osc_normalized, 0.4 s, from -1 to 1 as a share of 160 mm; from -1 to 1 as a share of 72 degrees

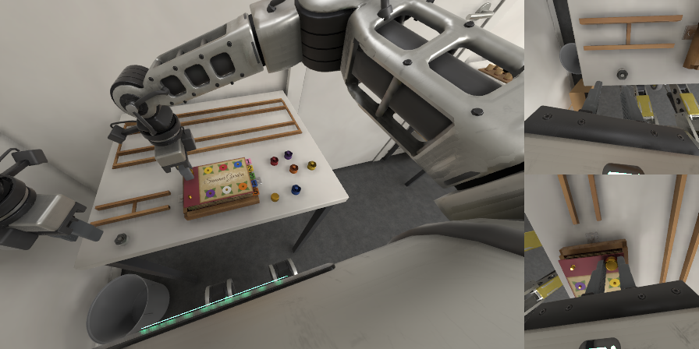R 416 83 846, 0 0 -100, 100 6 0, 22. L 304 280 864, 0 0 -100, -29 -96 0, 34. Base. Head -17 55. Camera 109 -21 1205, 55 -17 -82, -29 -96 0

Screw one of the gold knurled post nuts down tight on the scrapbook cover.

[-0.001, 0.000, 0.001, 0.000, 0.000, 0.073, 0.32, 0.000, 0.000, 0.000, 0.000, 0.000, 0.000, 0.38, 0.000, 0.000, 0.000, 0.000, 0.000]
